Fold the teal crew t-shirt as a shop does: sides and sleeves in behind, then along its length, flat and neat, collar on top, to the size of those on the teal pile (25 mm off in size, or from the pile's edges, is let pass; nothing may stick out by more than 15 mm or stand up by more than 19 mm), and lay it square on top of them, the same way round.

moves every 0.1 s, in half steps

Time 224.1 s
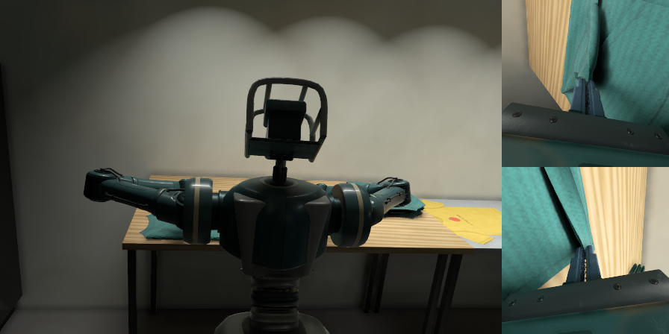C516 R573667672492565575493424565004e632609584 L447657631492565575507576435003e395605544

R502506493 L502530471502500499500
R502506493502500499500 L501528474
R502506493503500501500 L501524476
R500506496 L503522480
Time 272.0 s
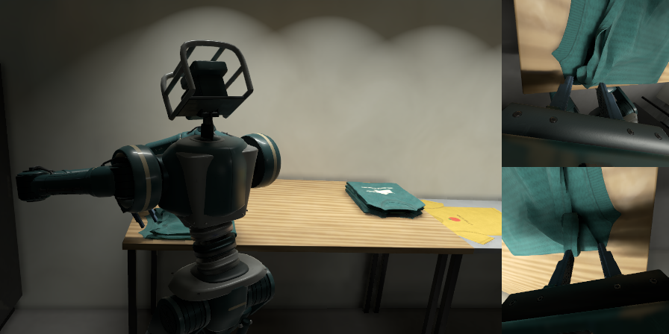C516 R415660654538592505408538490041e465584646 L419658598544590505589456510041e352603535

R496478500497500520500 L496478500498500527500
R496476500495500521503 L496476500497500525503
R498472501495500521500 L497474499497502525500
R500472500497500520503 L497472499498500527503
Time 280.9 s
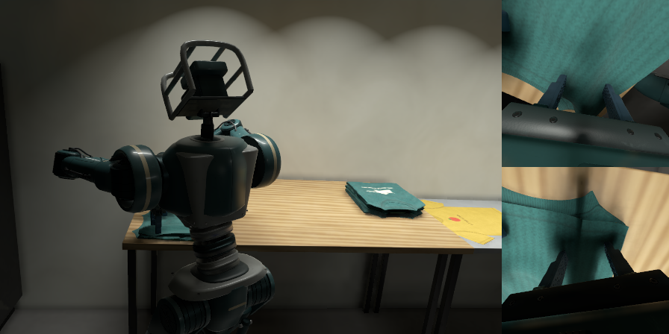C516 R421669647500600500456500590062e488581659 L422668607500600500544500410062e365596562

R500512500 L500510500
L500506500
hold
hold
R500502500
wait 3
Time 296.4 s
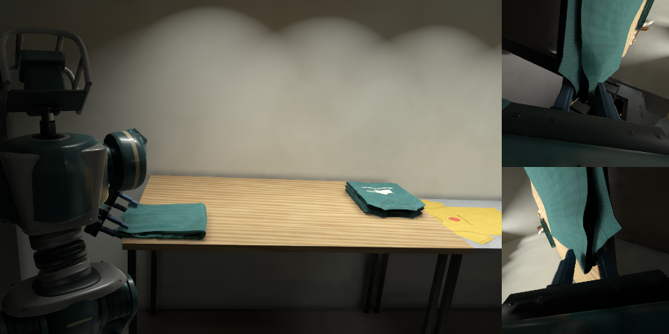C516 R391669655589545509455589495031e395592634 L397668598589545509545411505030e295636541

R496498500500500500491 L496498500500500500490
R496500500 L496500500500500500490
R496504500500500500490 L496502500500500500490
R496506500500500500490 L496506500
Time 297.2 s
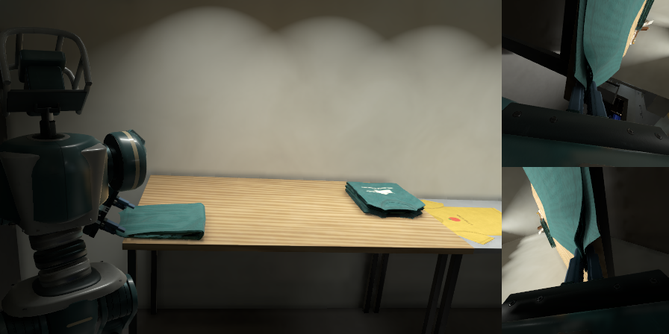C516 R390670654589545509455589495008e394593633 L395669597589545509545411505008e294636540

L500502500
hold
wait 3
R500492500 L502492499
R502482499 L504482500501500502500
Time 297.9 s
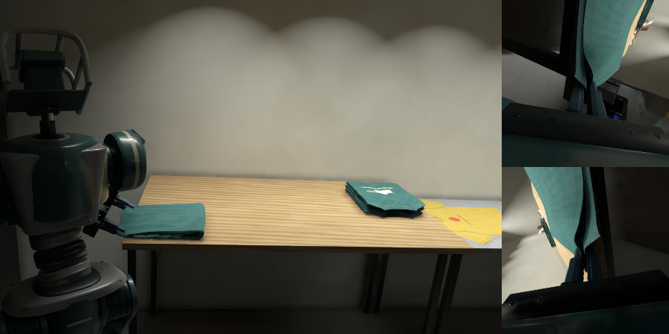C516 R390669654589545509455589495008e394593633 L396668597589545509545411505007e294636540

R504472500499500503500 L504472500500500504500
R505466502500500504500 L504464500500500504500
R507456502500500506500 L506456500500500504500
R508446499499500509500 L509448501498500507500
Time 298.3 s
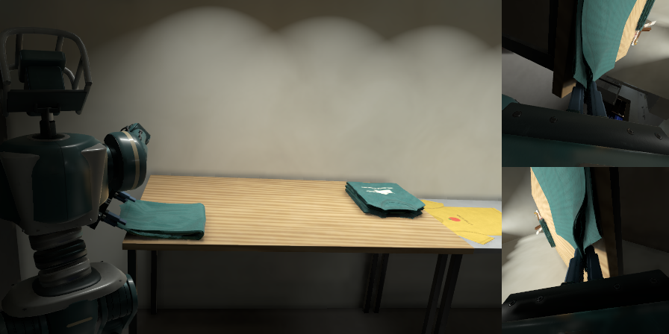C516 R391661655587549510452587495007e398587635 L397660598587548509548412505007e292631543

R509436501498500511500e540446504 L511436500498500511500
R511428500498502511500e545440500 L513426499499500513500e494424541
R511420500499502513500 L511420500499500513500e498418539
R511418500499500515500 L511416500497502514500
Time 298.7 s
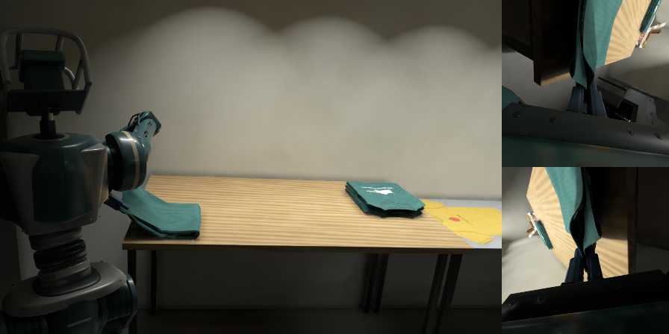C516 R393645655582557509443582494007e408575635 L399644598582557509557418506007e291616551

R511418500498500516500 L511418500498502516500
R509422501497500514500 L509422501498500516500
R507424502499500513500 L506424500499500515500
R504426500499500513500 L506426500499500513500
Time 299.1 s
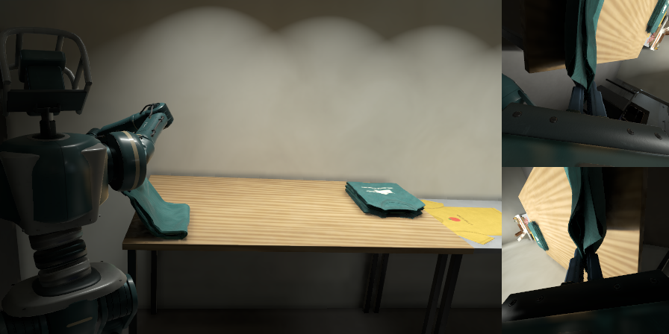C516 R395629655575566508434575493007e420566632 L400628598575566508566425506007e294600557

R504426500499500515500e538460481 L504426500497500514500
R506428500498500516500e532456479 L504428500498500516500
R504430500499500513500e527456476 L504430500499500515500
R504434499499502513500e525462477 L504434500499500513500
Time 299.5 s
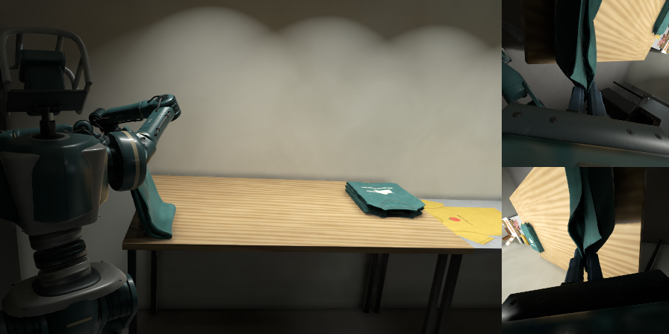C516 R396614655567574507427567492007e428557628 L402613598567574507573433508007e299586560

R502444499498502511500e517466478 L503442501498500511500
R502450499497500510500e514470482 L500450500497500510500
R500458500498500507500e509474484 L500458500499500509500
R498462501500500506500e507476484 L498464501500500506500
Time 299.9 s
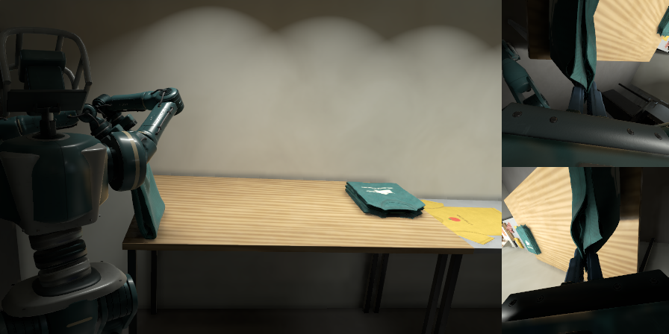C516 R396604655562578506422562492007e431551624 L402602598562579507578438508007e303576560

R498466501500500506500e505480485 L500468500500500506500
R498468501500500506500e504482488 L500468500498500507500
R497472499500500504500e502482489 L497470499
R496474500500500504500e500484489 L496474500500500504500
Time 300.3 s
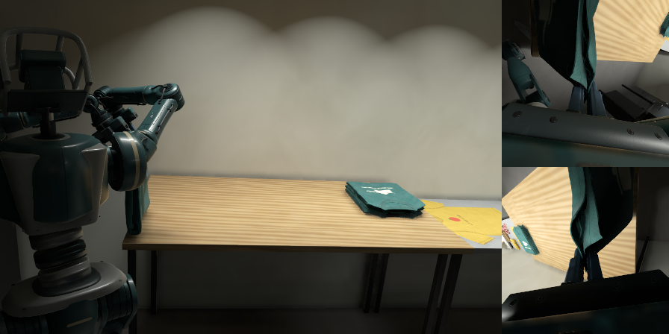C516 R395597655558581506419559492007e432547621 L401596598558581506580441509007e306571560

R496476500500500504500e499486492 L494478500500500504500
R496480500e499488492 L496480500500500504500
R496486500501500502500 L496486500
R493492498 L494492500
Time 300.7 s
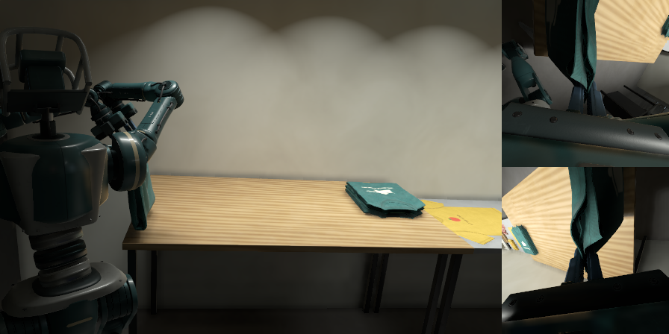C516 R394594655557582506418557491007e432544620 L400592598557582506582443509007e307568560

L494496500
hold
R500500500
hold
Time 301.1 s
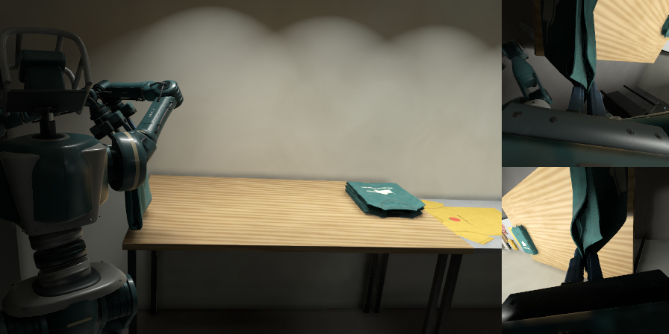C516 R394593655557582506418557492007e431544619 L400592598557582506582443509007e306568559

hold
hold
hold
hold
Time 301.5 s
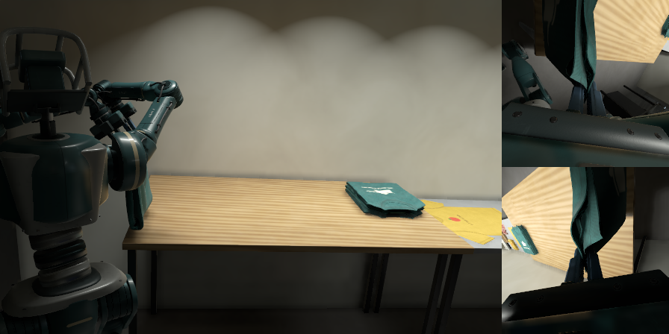C516 R394593655557582506418557491007e431544619 L400592598557582506582443509007e306568559

hold
hold
hold
hold
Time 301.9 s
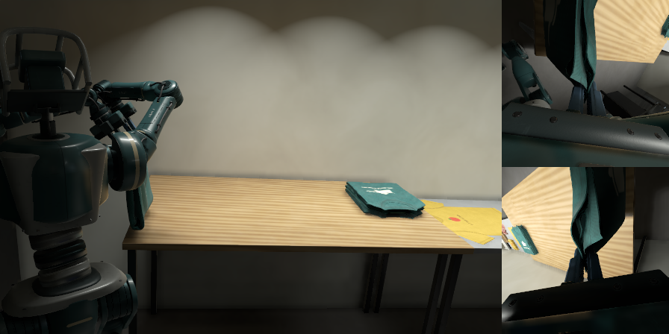C516 R394593655557582506418557491007e431544620 L400592598557582506582443509007e306568559

hold
hold
hold
hold
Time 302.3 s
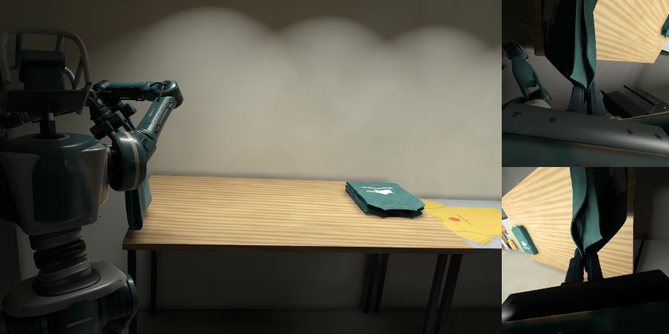C516 R394593655557582506418557491007e431544620 L400592598557582506582443509007e306568559

hold
hold
hold
hold
R492500501499502503500 L487498501500502504500
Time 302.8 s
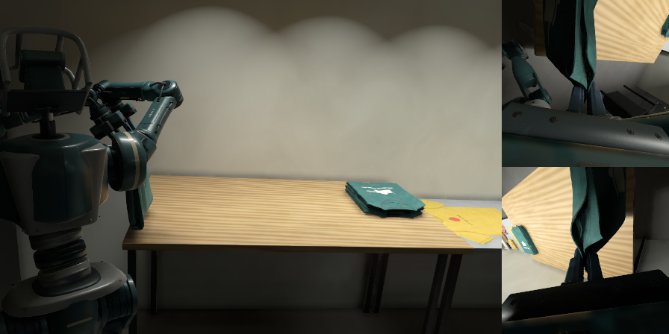C516 R394593655557582506418557492007e431544619 L400592598556582506582443509007e306568559

R481498501500504504500 L474498499500504504500
R475498501500506506500 L463498499500506504500
R470498501500506506500 L459500499500508506500
R470498501499508509500 L455498500499508509500
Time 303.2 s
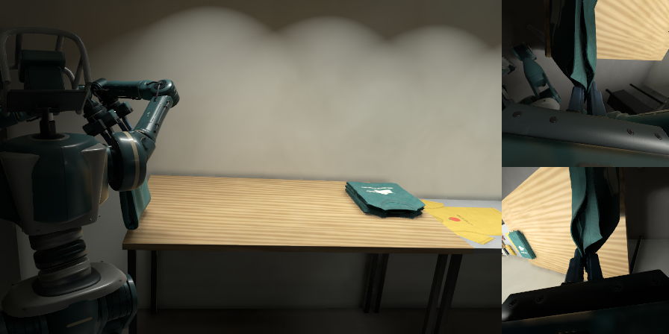C516 R388593655553585503416553495007e428544620 L392592598553585503585447504007e303568558

R468498500499508509500 L451498500499508509500
R466498500500508511500 L446498500500508511500
R462496502500510511500 L444498500500510511500
R461496500501510513500 L442498501501510513500
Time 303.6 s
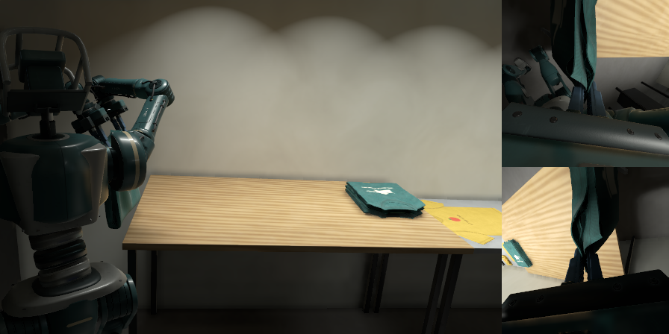C516 R381592655547588499412547501007e423544621 L380591598547588500588453499007e298567557

R460496501501510513500 L438498501499510513500
R459496499501512514500e478494498 L435496499499512515500
R458496497501512514500 L431496499502512516500
R456494498502512516500 L429496500502514516500
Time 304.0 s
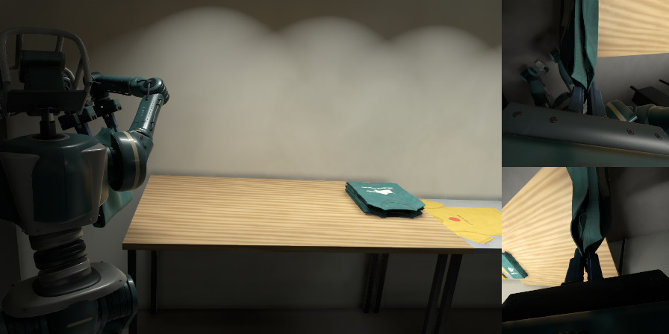C516 R372592655537593497408538508007e419543621 L366591598537593497592463491007e293566554

R455496496503514518500 L429496500500514517500
R455496496503514518500 L427494500501514519500
R455494496503514518500 L427494500504514520500
R455492494504516522500 L425494499504516522500
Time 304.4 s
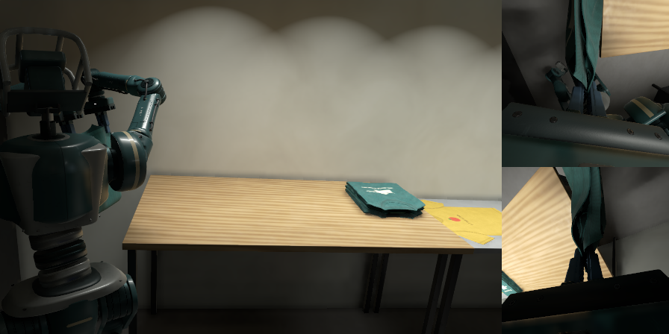C516 R362591654524597495405525519007e416543621 L351589598524597495595475481007e289563551

R454494492505516524500 L423494500505516524500e482466475
R456494491505516524500 L421494501508516525500e479456468
R455492490508518525500 L420492499508518527500e482452464
R455490490508518527500 L421492501508518527500e484458465
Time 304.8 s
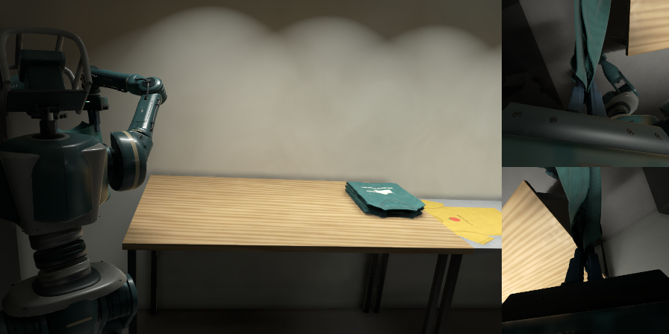C516 R353589652506600498405506532007e417542621 L334588598506600498595494468007e285555545

R455490490509518529500 L422490503511518528500e487456462
R457490489512518530500 L422488503512518530500e484466463
R456490487513518529500e527508502 L421488501512518530500e481476467
R458488486513518529500 L423488502513518529500
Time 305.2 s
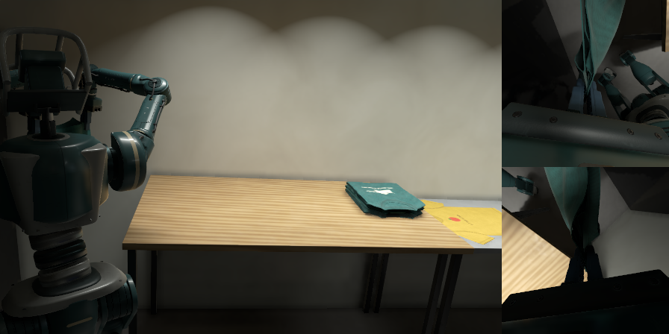C516 R343587650486599507411484544007e421542620 L318586598485599507588516456007e281548538

R457490489513518527500 L427488505515518528500
R459488488515516526500 L431488505515516526500
R461488487516516526500 L431488505514516525500
R463486489516516524500 L435488504516516524500
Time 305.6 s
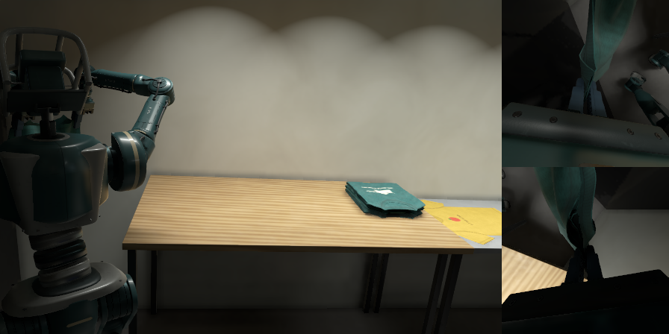C516 R335585647469593521422463551007e425542620 L303584599469593520578537449007e276546531

R463488489515514522500 L439488504515514522500
R463488489515514522500 L442486505515514522500
R466488490514514520500 L442484505514514520500
R469486491514512520500 L446484506516512519500
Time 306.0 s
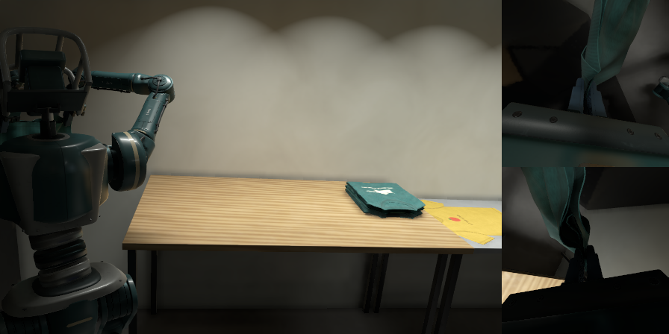C516 R327582645459584534434446553007e425540618 L290581600459585534565553446007e270546523

R469486491515512518500 L448486505516512519500
R469486491515512518500e490494495 L453486506515512518500
R470484490515512518500e488494496 L455486505515512516500
R474486493515510516500 L457486506515510516500
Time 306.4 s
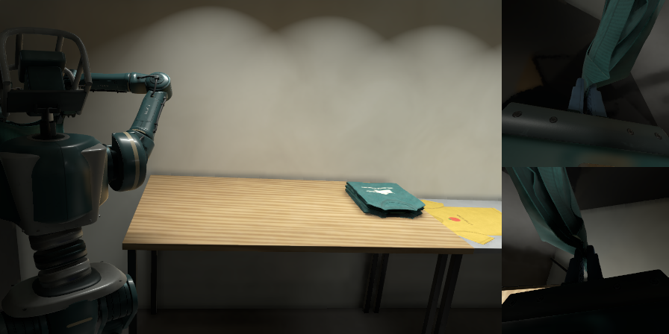C516 R321579643452574546447433552007e423538616 L280578601452574546553567448007e265548516

R474484493514510514500 L459486505515510516500
R476486492514508514500 L464486506514508514500e478518476
R478488494513508512500 L465486505513508512500
R481488495513508512500 L470486505513508510500
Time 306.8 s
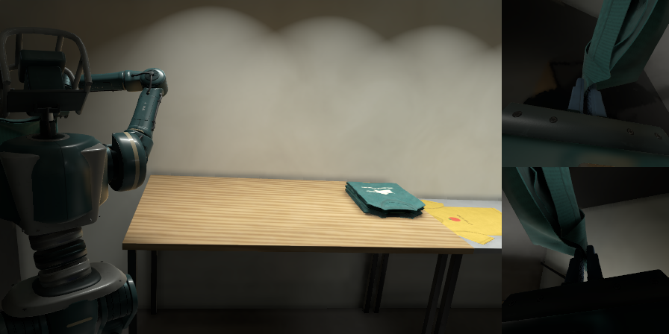C516 R315577642449565556456424548007e420534614 L273575602449565557543576452007e261551511

R481486495513508510500e481494496 L472488505513506510500
R483488494510506509500e484502502 L474490504510506509500
R485490495510506509500e484502504 L477490502510506509500
R488492496509506507500 L482490503509506507500
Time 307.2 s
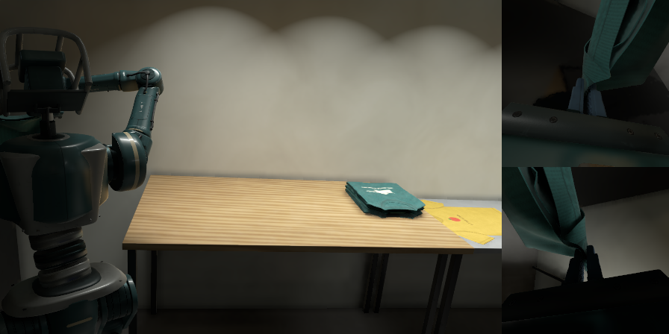C516 R312574640448557563464418544007e416534613 L267573603447557563536582456007e258553506

R490490495507504508500 L484490502507504508500
R493494498504502505500 L490494502504502505500
L496498501
hold
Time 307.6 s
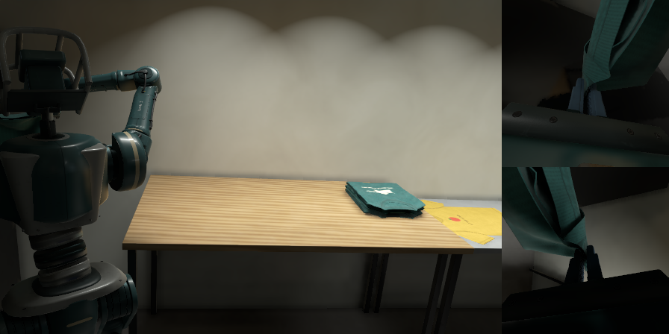C516 R311573640447554565466416542007e414533613 L266572604447554566534584458007e257554505

hold
hold
hold
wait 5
B499499499
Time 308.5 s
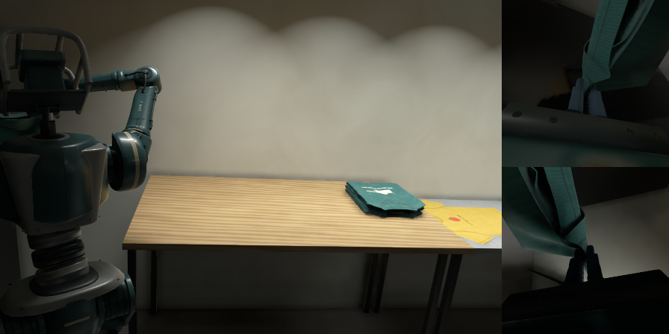C516 R311573640447554565466416542007e414533613 L266572604447554565534584458007e257554504

B497497493
B492494481
B487490466
B481486452
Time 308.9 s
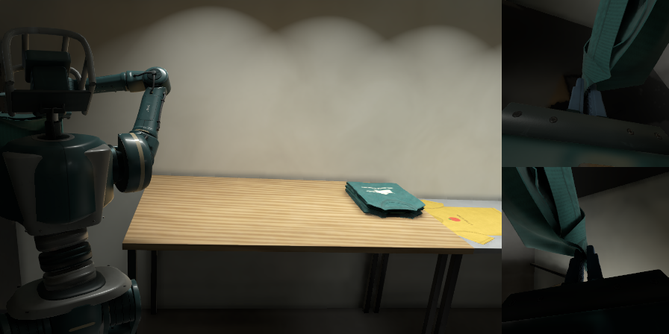C516 R324573643452554569469416544007e423533610 L277572610452554569531584456007e260554510

B477483441
B473481433
B471480428
B470479425
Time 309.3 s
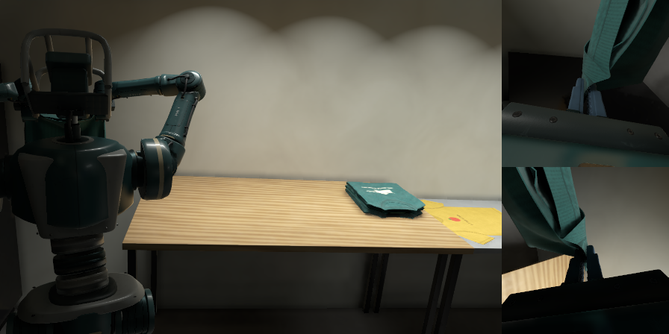C516 R365573647466554577479416550007e454533595 L312572624467554577521584450007e274554528

B470479425
B472480427
B474482433
B477484442
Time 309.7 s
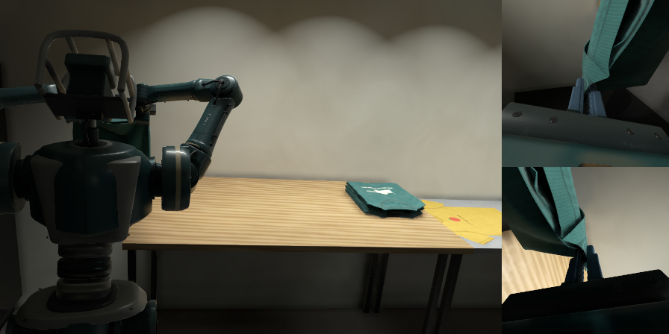C516 R407573642483554582489416553007e484533573 L350572630483554582511584447007e294554545

L497500499 B482487454
B487490466
B493494480
hold
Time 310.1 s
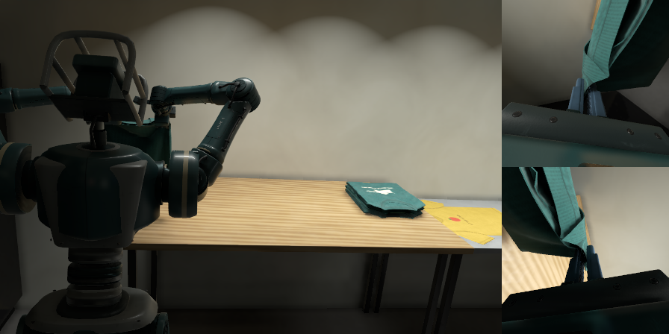C516 R424573637490554584494416554007e497533559 L367572630490554584506584446007e305554551

B500499500
B501498501
B501496500
B501494500
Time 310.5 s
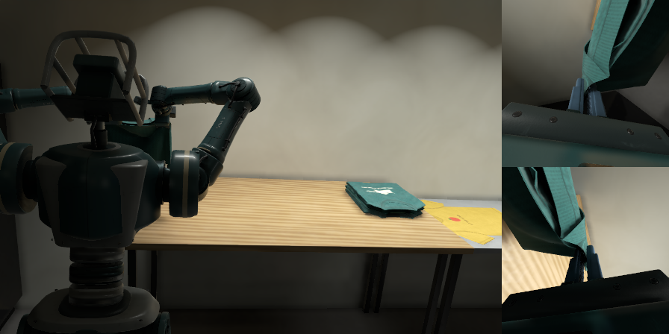C516 R424573637490554584494416554007e497533559 L367572631490554584506584446007e306554552

B500492500
B501491500
B501489500
B502488500
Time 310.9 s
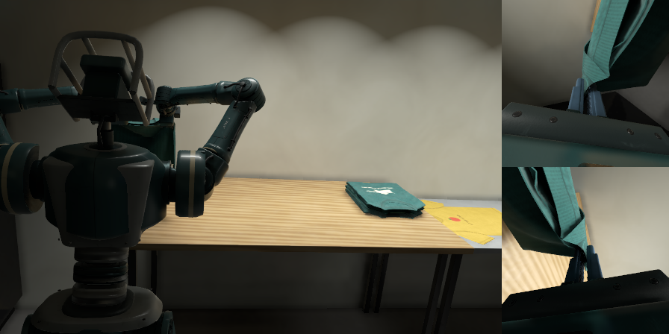C516 R428573638490554584494416554007e501533560 L371572631490554584506584446007e310554552

B502487500
B502485500
B502484501
B503482501
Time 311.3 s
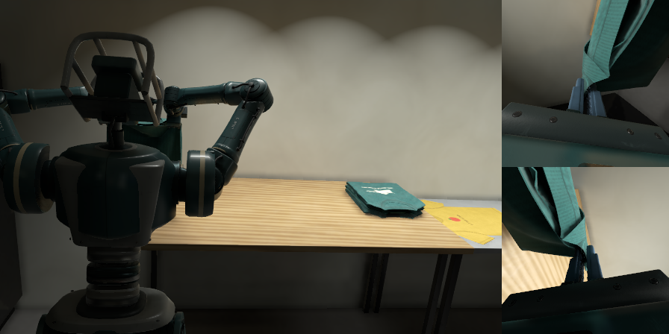C516 R435573640490554584494416554007e507533561 L377572633490554584506584446007e316554554

B503481500
R500500500 B503479500
B503478501
B503477501
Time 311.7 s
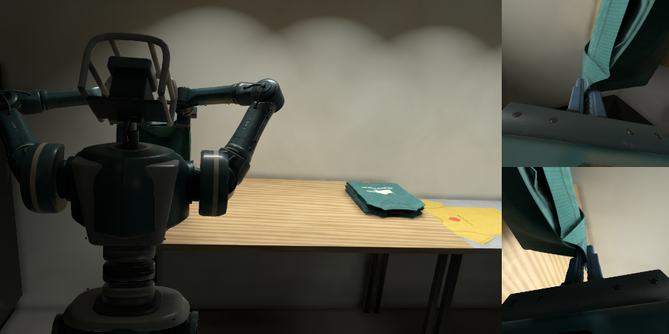C516 R443573642490554584494416554007e515533564 L386572635490554584506584446007e324554556

B504476500
B504474500
B504473501
B504472501
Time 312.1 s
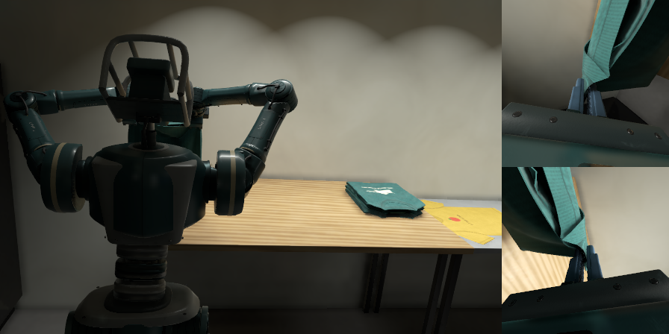C516 R454573645490554584494416554007e526533567 L396572638490554584506584446007e334554559

B504471501
B505469501
B505468501
B505467501
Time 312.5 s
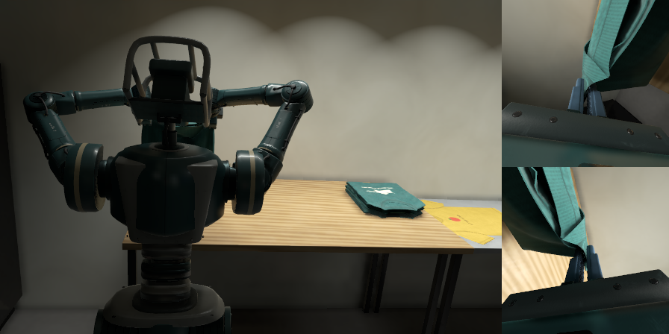C516 R466573649490554583493416554007e538533571 L409572642490554584506584446007e347554562

B505467500
B505466500
B505465501
B505463501
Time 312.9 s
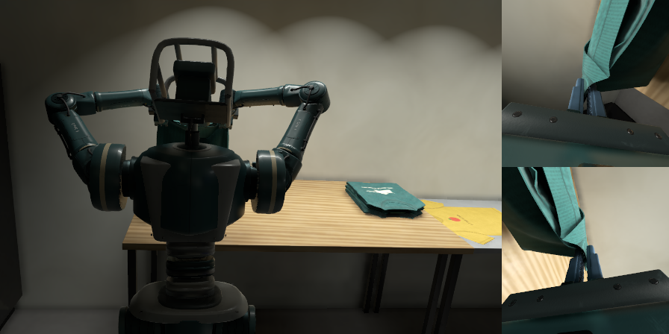C516 R480573653489554583493416554007e552533575 L423572645490554584507584446007e361554566

B505463501
B506462501
B506462501
B506461501
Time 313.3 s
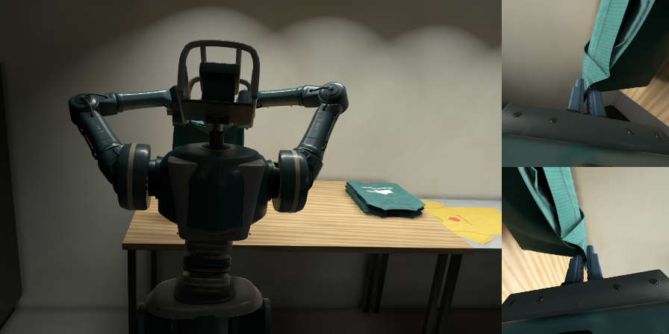C516 R495573657489554583493416554007e568533579 L438572650489554584507584446007e376554570

B506461501
B506460501
B506459501
B506459501
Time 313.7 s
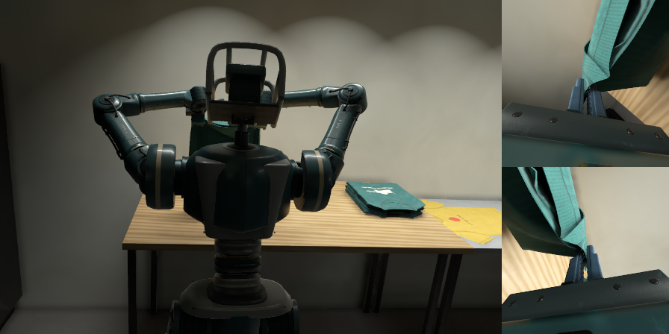C516 R512573662489554583493416554007e584533584 L454572654489554584507584447007e393554574

B506459501
B506458501
B506457501
B506458501
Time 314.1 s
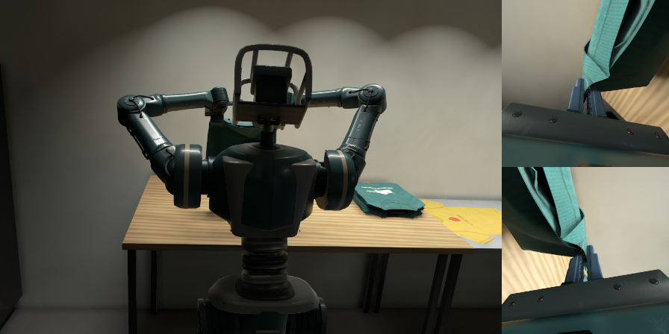C516 R529573667489554583493416554007e601533589 L471572659489554583507584447007e410554578

B506458501
B506458501
B506457501
B506458501
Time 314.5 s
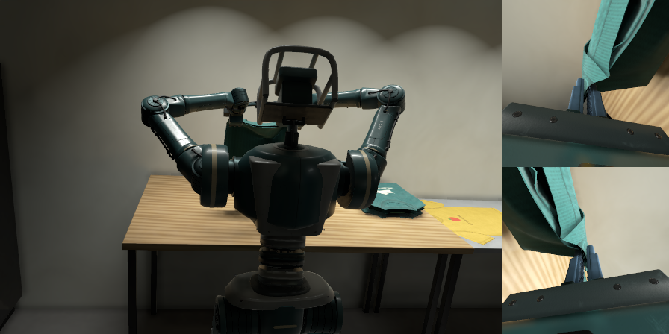C516 R546573672488554583493416554007e618533594 L488572664489554583507584447007e427554583

B507458501
B507458501
B506458501
B506458501
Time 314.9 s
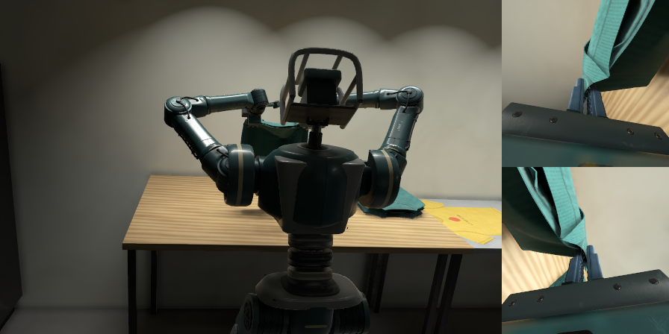C516 R563573677488554583493416554007e635533600 L505572669488554583507584447007e444554588

B506459501
B506459501
B506459501
B506460501
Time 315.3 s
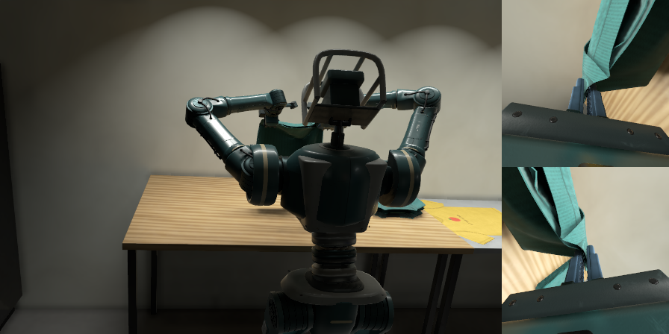C516 R579573682488554583492416554007e652533605 L522572673488554583507584447007e461554592

B506461501
B506461501
B505461501
B505462501
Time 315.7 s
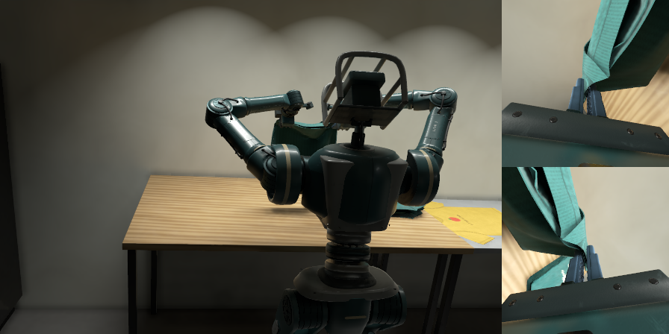C516 R595573686488554583492416554007e668533610 L537572678488554583508584447007e477554597

B505464501
B506465501
B505465501
B505465500
